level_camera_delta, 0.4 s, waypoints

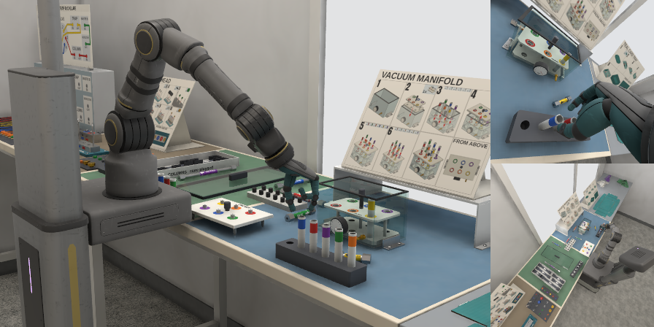R 122 425 1385, 0 100 0, 99 0 15, 16, tips 12 19 104, 13 60 106, 6 36 62. Base. Camera 553, 0 23 97, 100 0 0

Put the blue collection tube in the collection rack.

R501524500500500500501t500500500i500500500m500500500 B500500500
